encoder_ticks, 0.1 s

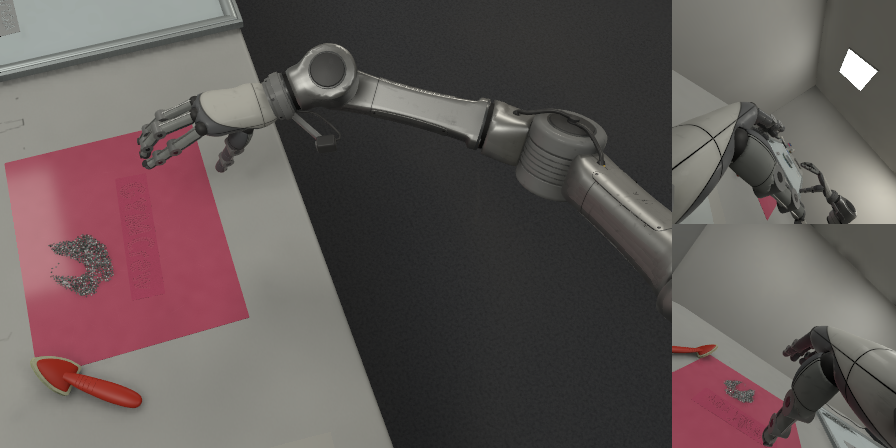R joints 48 50 -34 62 -55 37 114, 814 -255 906, 44 43 -79, 56 55 62, 104, tips 9 -10 133, 25 111 135, 7 112 135, -12 113 131. L joints -1 16 9 120 -93 39 -145, 525 173 962, 27 -95 16, -95 -29 -10, 104, tips 9 10 133, 25 -112 135, 7 -113 135, -11 -113 131. Torso joints 591. Camera 363 243 1871, 20 -45 -87, -89 -45 3
2591,2612,1656,2753,1423,2474,3341,104,9,-10,133,25,111,135,7,112,135,-12,113,131,2037,2226,2150,3409,988,2490,401,104,9,10,133,25,-112,135,7,-113,135,-11,-113,131,591

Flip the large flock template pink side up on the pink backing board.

done
